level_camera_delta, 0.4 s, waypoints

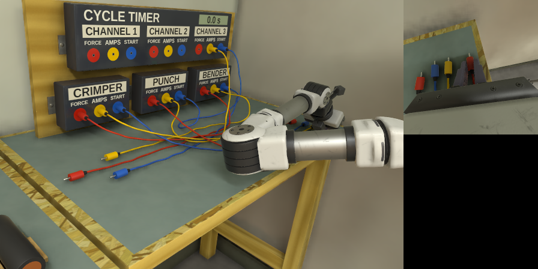R 460 362 1030, 53 65 55, 73 -1 -69, 15. Base. Camera 378, 4 38 93, 100 -9 0

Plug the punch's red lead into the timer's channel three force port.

R499476500500497500485
